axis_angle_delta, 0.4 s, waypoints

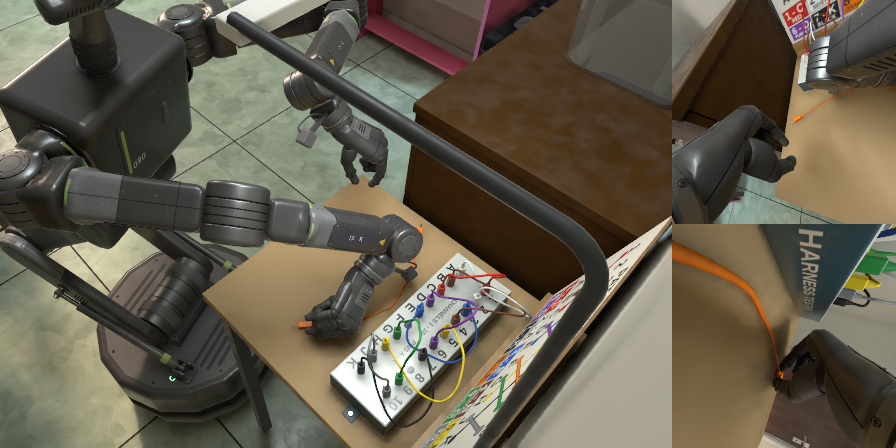R 490 -132 12, -78 -33 -53, 43 -90 -6, 1, tips 15 35 124, 16 59 126, 6 44 74, -10 40 66, -21 39 60. L 483 136 129, 0 0 -100, -99 -17 0, 7, tips 15 -31 124, 15 -63 125, 6 -43 75, -10 -40 66, -22 -39 60. Base. Camera 714 -543 900, -24 57 -79, 92 39 0

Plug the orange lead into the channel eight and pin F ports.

right position: 0.0 0.4 1.2; rotation: 0.50 -0.86 0.08 5.8; gripper: 0.0; thumb: 0.2 1.9 -0.7; index: 0.4 -2.1 -0.9; middle: 0.0 0.0 -0.5; ring: 0.0 0.0 -0.5; little: 0.1 0.0 -0.3
left position: 0.0 0.0 0.0; gripper: 0.8; thumb: 0.0 0.0 0.0; index: 0.0 0.0 0.0; middle: 0.0 0.0 0.0; ring: 0.0 0.0 0.0; little: 0.0 0.0 0.0
base: 0.0 0.0 0.0
